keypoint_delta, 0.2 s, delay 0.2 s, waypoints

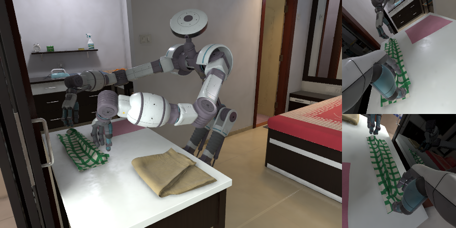R -603 456 1349, 1 100 -1, -12 0 -99, 49, tips 21 23 153, 30 93 154, 6 93 154. L -324 457 1006, -2 100 0, 68 1 -73, 49, tips 22 -23 153, 30 -93 155, 6 -93 154. Base. Camera 1394, -1 30 95, 100 3 0

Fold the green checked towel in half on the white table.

R502500496502500504497500496t500500500i500500500m500500500 L497499501505500500495499503t500500500i500500500m500500500 B500501500
